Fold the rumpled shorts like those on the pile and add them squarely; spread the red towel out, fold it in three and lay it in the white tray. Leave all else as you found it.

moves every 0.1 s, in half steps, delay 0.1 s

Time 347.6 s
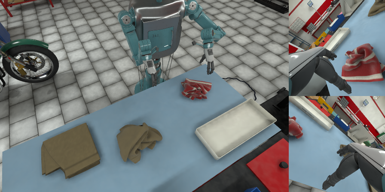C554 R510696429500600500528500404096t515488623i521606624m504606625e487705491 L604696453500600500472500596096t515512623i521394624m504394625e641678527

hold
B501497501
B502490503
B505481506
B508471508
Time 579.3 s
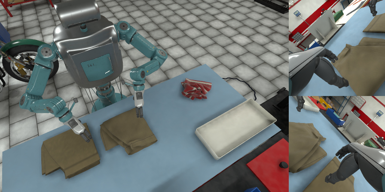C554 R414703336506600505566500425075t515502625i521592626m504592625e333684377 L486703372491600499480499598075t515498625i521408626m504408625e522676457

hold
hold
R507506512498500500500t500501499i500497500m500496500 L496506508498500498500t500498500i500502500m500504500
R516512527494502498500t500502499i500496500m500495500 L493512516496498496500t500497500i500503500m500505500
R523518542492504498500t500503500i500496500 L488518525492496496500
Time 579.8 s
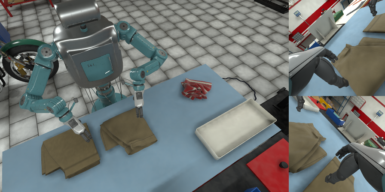C554 R415703337506600505566499425074t515502625i521592626m504591625e333684377 L485703372491600498480500598074t515498625i521409626m504409625e522676457

R529522552490504497500i500499500m500499500 L484524531490496495500t500497500i500503500
R534528560490504497500t500509500i500495500m500497500 L482530535490496493500t500501500i500499500
R536532564488504495500t500502500i500499500m500499500 L480532539491496491500t500496500i500502500m500502500
R538532567488504495500t500506500i500496500m500497500 L479530541491496491500t500500499i500501500m500501500
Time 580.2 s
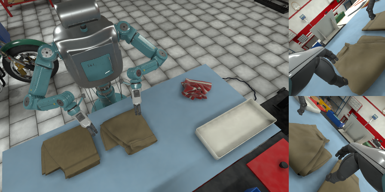C554 R421708347508600498564493423067t515506625i521588626m504587625e335690380 L482708378496600492478507597068t515495625i521412626m504413626e523680463

R538532569488504495500t500498500i500501500m500501500 L477530541491496491500t500498500i500501500m500501500
R536528564488504497500 L482530537491496491500t500490500i500506500m500503500
R533526556488504497500 L482528533490496493500t500498500i500499500m500500499
R525520544492502498500 L486522525492496496500t500501500i500500499m500499500
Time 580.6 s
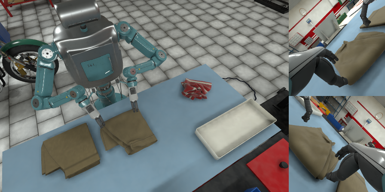C554 R429714361512599489561484422063t515509625i521586626m504586625e340698386 L478714386503599484475516596063t515492625i521413626m504414626e522686469

R518516533494502498500 L489516519494498496500
R509508519t500499500
R504504506 L498502504
hold
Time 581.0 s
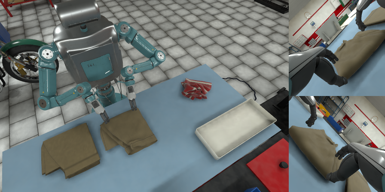C554 R433718368513598484559479422064t515507625i521587626m504587625e344703390 L476718391506598480474521594064t515493625i521413625m504413626e521689472

hold
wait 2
R500498498 L502500498
hold
hold
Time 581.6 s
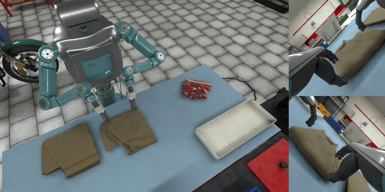C554 R433718368513598484560479422065t515507625i521587626m504587625e344703389 L476718390506598480474521594064t515493625i521413625m504413626e521689472

hold
R502520498498500500500 L502518498498498500500
R502538498496500498500 L504538496496498500500e497508512
R502548498496500498500 L502548496496500500500
R502548498496500498500 L502546496496500498500
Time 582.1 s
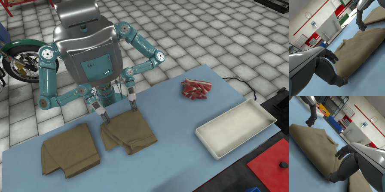C554 R433722368513598483559478423065t515507625i521587626m504587625e343704391 L477722390506598479473522594064t515493625i521413625m504413626e521690473

R502548498496500498500 L502546496494500498500
R502544498496500496500e487506513 L502544496
R500528500496500498500 L502528498498500500500
L502510498
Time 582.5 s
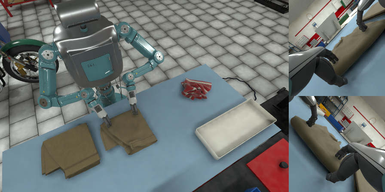C554 R434731367515597480559475423065t515507625i521587626m504587625e340706395 L477731389507597476474525593064t515493625i521413625m504413626e519694476

R500504500 Li500500501
hold
Rt500502500i500498500m500497500 Lt500498500i500504501m500503500
R500504498t500505500i500495500m500495500 L500502498t500496500i500504500m500505500
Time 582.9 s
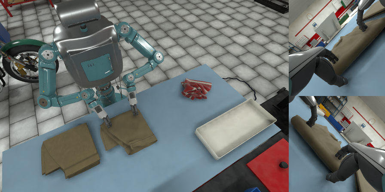C554 R434732367516597479559474423065t515507624i521587626m504586625e339706395 L477732389507597475474525593064t515493625i521414626m504414626e519694477

R502504496m500495500 L500504496m500505500
R502506496t500505500i500495500m500495500 L502504496t500496500i500503500m500505500
R502506496t500505500i500495500m500495500 L502504496t500496500i500504500m500505500
R502506496i500495500m500495500 L502504496t500496500i500505500m500505500
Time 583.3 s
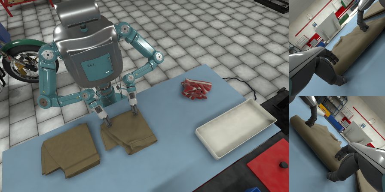C554 R434732367516597479559474423056t515511624i521581626m504581625e340706395 L477732388507597475474526593057t515490625i521417626m504419626e519694477

R502506496t500505500i500495500m500495500 L502504496t500496500m500506500
R502506496t500504500i500495500m500495500 L502504496t500496500i501505500m500506500
R502506496500500500500t500504500i500495500m500495500 L502504496t500496500i501505500m500506500
R502506494t500504500i500494500m500495500 L500504496t500496500i500506500m500506500
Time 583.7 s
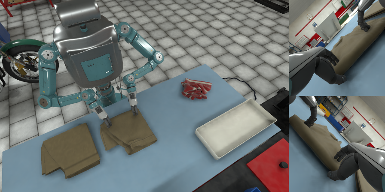C554 R435733366516597479559474423046t515515624i521575626m504575625e340706395 L478733388507597475474526593047t515486625i521423626m504424626e519694476

R502506494t500504500i500494500m500495500 L500506496t500496500i500506500m500506500
Rt500504500i500494500m500495500 L500506496t500495500i500506500m500506500
R502506496t500504500i500494500m500495500 L502506496i500506500m500506500
R502506494t500504500i500494500m500495500 L502506494t500495500i500506500m500507499
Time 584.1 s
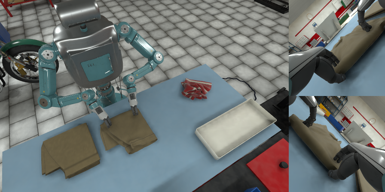C554 R435733366516597480559474423036t515518624i521568626m504569625e340706394 L478733387507597475474526593037t515482625i521429626m504431626e518694476

R502506494t500504500i500494500m500495500 L500506494498500500500t500495500i500507500m500507499
R502508494t500504500i500494500m500495500 L500506496t500495500i500507500m500507500
Rt500504501i500493500m500495500 L502506496t500494500i500507500m500506500
R502508496t500504501i500493500m500495500 L502508496t500494500i500508500m500506500
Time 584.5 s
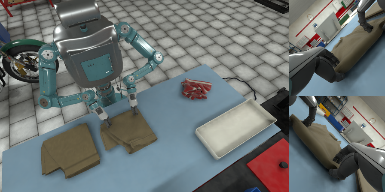C554 R435733365516597479559474423026t515522624i521562626m504564626e341706394 L478733386507596474474527593027t515478625i521435626m504437626e518694476

R502508494t500505500i500493499m500494500 L502508496t500494500i500508499m500507499
R502510494t500507500i500492499m500494500 L502508496t500493500i500509499m500507499
R502510494t500508499i500492499m500494499 L502508494t500497499i500510499m500507499
R502510494502500500500i500493499m500494499 L502510494i500504499m500507499
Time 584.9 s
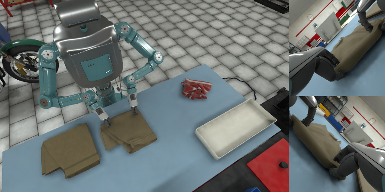C554 R436733364516597479559474424015t516526625i522555626m504557626e341706394 L478733385507596474474527593018t515476625i521442627m504444626e518694475

R502510494t500503499i500492498m500494499 Lm500507499
R502510496i499497499 L502510496m501507499
R502512496m500494500 L502512494t501492499i500506498m501503498
R502512496m500494500 Lt502481496i499513496m501506496
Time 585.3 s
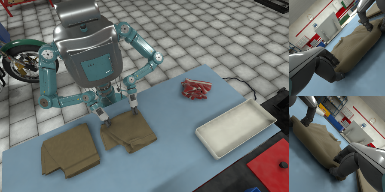C554 R436733364516597480559474423013t516525625i522552626m504554626e341706394 L478733385507596474474527593017t515477625i521443626m504447627e518694475

Rm500496500 L502512496t503471491i498519492m501509494
R500514496t500514497i499491497m500496497 L502512496t503469489i498520491m501510494
Rt501525493i499485494m501493495 Lm500509496
Rt502533489i498480491m501490494
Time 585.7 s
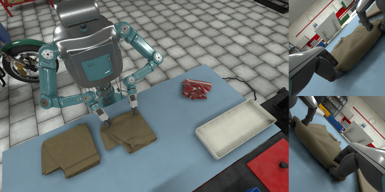C554 R437733363516597480559474424009t516527624i521550625m504551625e342706394 L479733384507596474474527593006t516470623i520448625m505449624e518694475

Lm500509496
Lt502473491i499519492m501510496
Rt502530489i497481491m501490495 Lt502473490
Rt502531489i497480491m501489495 Lt502472490i499520491m500511495
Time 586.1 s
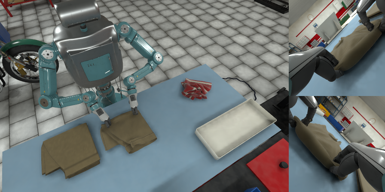C554 R437733363517597480559474424007t517529624i522550625m504551625e342706394 L479733384507596474474527593006t516470624i520448625m504450625e518694475

Rt502531488i497480490 Lt502471489i499521491m501511494
Rt502532488i497479490m501488495 Lt503470489m501511495
Lm502511495
Lm500512494
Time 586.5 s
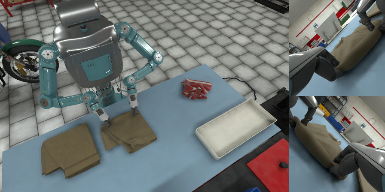C554 R437733363516596480559474424006t517528625i522548625m508549625e342706394 L479733384507596474474527593006t516472624i521450625m503451625e518694475

Lt502468488i498521490
Lm499512494
Lt502467488
hold
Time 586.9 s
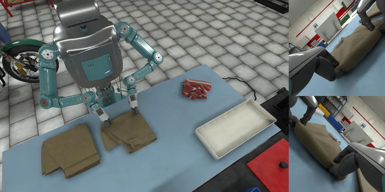C554 R437733363516596480559474424006t517528625i522548625m508549625e342706394 L479733384507596473474527593006t516472625i520451625m504452626e518694475

Li498520490
hold
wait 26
R500502496 L500504498
R500488494500502500500 L502490496
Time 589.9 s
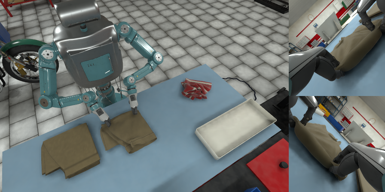C554 R437733363516597480559474424006t517528625i522548625m508549625e342706394 L479733384507596474474527593006t517472625i522451625m507452626e518694475

R503472490498502500500 L504474494
R503458490 L504460494e511480487
R505446488498500500500t502533488 L505448490e513474483
R507440486 L507442488498500500500e511474481
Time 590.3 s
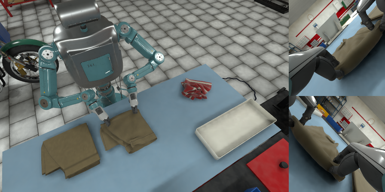C554 R437725361516596479558473423005t517528625i522548625m508548625e344704391 L480725382507596475474526593005t517471625i522451625m507452626e520691472

R507438484498500498500 L509440489
R507440484498500498500m497490494 L509440487498500498500
R507440484t502533487m497489494e518476473 L509440487
R507440482498500500500e520474471 L509440485498500500500
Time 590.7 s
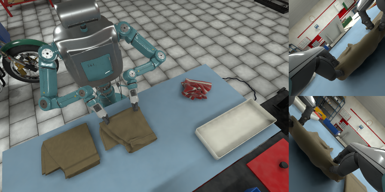C554 R439713358517596477558472424005t517528625i522548625m508549626e347701387 L481714380508596473474528592005t517471625i522451625m507452626e521687469

R507446484e520478475 L509444485498500500500
R507452484498500498500t502534487 L507450486498500500500
R505460486 L507460488
R505470490 L505470490498500500500
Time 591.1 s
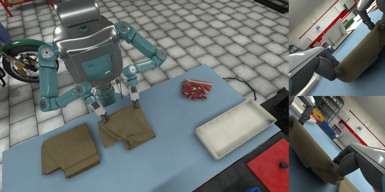C554 R441702355518595476558470424005t517529625i522548625m504548626e351697382 L483702377508596472474529592005t517471625i522451625m507452626e523682465

Rm501488494 L504484494
R500496498
R500500500
hold
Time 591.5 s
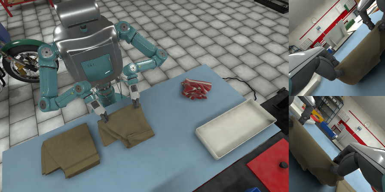C554 R441699354518595476558470424005t517529625i522548625m506548626e353695380 L483699376508595471474530592005t517471625i522451625m507452626e523681463

hold
hold
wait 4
R500488496 L502488498
R502474492498500500500 L504474492
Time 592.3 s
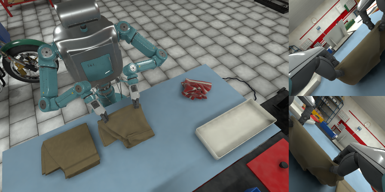C554 R441699354518595476558470424005t517529625i522548625m506548626e353695380 L484699376508595471474530592005t517471625i522451625m507452626e523681463

R507460486 L507458486
R507452482 L509450485498500500500
R509442479498500498500 L511442481e505466480
R511438477 L513438479498502498500e505462478
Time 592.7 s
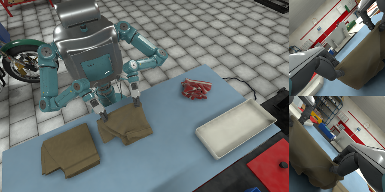C554 R443689350519595475558469424005t517529625i522548625m506548627e358690376 L485689372508595471474531592005t517471625i522451625m507452626e523675459

R511436477 L513436477498502498500e504464476
R511436477498498500500 L513436477498500500500e500468476
R512434475498498498500 L513434477496500500500e497466478
R512434473498500498500 L513436477e497464478
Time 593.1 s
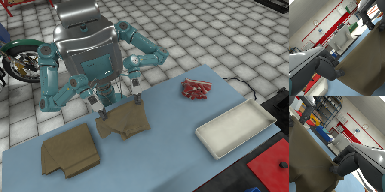C554 R445677345520595474558468425005t517529625i522548625m506548627e362684373 L488677368509595469475532591005t517471625i522451625m507452626e524670455

R512438473 L514436475
R514440473498500500500 L516438473498500500500
R512442475 L516442475
R511448479498500498500 L513448479
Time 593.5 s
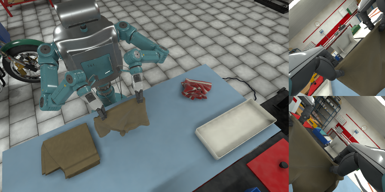C554 R448662339520594473558467425005t517529625i522548625m506548627e370673369 L491662362509594468475533591005t517471625i522451625m507452626e522660449

R509458481 L511458483
R507470484 L509468487498500500500
R502484492
R500494498 L502494498
